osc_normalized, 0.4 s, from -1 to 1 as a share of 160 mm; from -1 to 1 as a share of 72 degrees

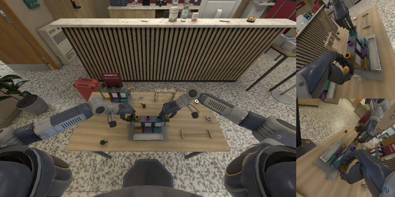R 405 -124 144, 0 0 -100, -13 99 0, 26, tips 14 26 124, 24 66 125, 6 67 125, -10 41 64, -22 40 57. L 404 126 143, 0 0 -100, -51 86 0, 25, tips 15 -27 125, 24 -67 125, 6 -66 125, -10 -41 61, -22 -40 56. Base. Head 0 52. Camera 108 0 726, 61 0 -79, 0 -100 0

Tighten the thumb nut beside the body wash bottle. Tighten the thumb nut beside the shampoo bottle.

[0.000, 0.001, -0.003, 0.002, 0.001, 0.551, 0.46, 0.000, 0.000, 0.000, 0.000, 0.000, 0.000, 0.000, 0.000, 0.000, 0.000, -0.006, 0.009, 0.000, 0.000, 0.000, 0.004, -0.004, 0.001, -0.001, -0.004, 0.549, 0.48, 0.000, 0.000, 0.000, 0.000, 0.000, 0.000, 0.006, -0.005, 0.000, 0.000, 0.001, 0.017, 0.005, 0.000, 0.009, 0.000, 0.000, 0.000, 0.000, 0.000]
